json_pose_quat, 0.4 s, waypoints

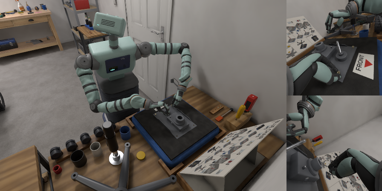R 629 128 173, 57 42 -70, 35 65 67, 0, tips 11 36 103, 18 42 105, 3 42 105. L 512 255 94, -20 -39 -90, -89 46 1, 1, tips 13 -29 104, 14 -49 105, 5 -37 58. Base. Camera 1144 -261 839, -70 32 -64, 44 90 -3
{"right": {"position": [0.629, 0.128, 0.173], "rotation": [0.227, 0.280, 0.880, 0.310], "gripper": 0.000, "thumb": [0.011, 0.036, 0.103], "index": [0.018, 0.042, 0.105], "middle": [0.003, 0.042, 0.105]}, "left": {"position": [0.512, 0.255, 0.094], "rotation": [0.192, 0.508, -0.832, 0.114], "gripper": 0.001, "thumb": [0.013, -0.029, 0.104], "index": [0.014, -0.049, 0.105], "middle": [0.005, -0.037, 0.058]}, "base": [0.000, 0.000, 0.000]}

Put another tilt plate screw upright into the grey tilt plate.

{"right": {"thumb": [0.011, 0.037, 0.103], "index": [0.018, 0.040, 0.104], "middle": [0.003, 0.042, 0.104]}, "left": {"position": [0.512, 0.254, 0.089], "gripper": 0.000, "thumb": [0.014, -0.033, 0.103], "index": [0.014, -0.045, 0.105], "middle": [0.005, -0.037, 0.059]}}
